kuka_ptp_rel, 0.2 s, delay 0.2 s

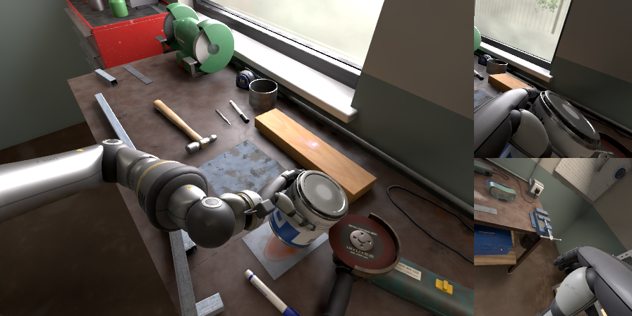R joints 102 74 -20 135 -92 107 -128, 529 -287 286, 0 0 -100, 100 0 0, 81, tips 13 -10 103, 18 89 104, 3 90 105, -11 90 102, -24 88 86. L joints 57 61 -22 116 -2 -84 141, 729 441 126, 87 8 -48, 4 -100 -9, 81, tips 12 5 104, 15 -103 95, 1 -102 98, -12 -100 96, -24 -94 81. Torso joints 113. Camera 658 129 536, -14 70 -70, 98 18 -2

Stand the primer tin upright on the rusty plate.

R: PTP_REL {A1 -0.26, A2 -0.02, A3 -0.14, A4 -0.04, A5 -0.21, A6 -0.15, A7 -0.06}
L: PTP_REL {A1 -0.16, A2 -0.02, A3 -0.44, A4 0.76, A5 -0.25, A6 -0.77, A7 0.36}
L: GRIP(80.0)
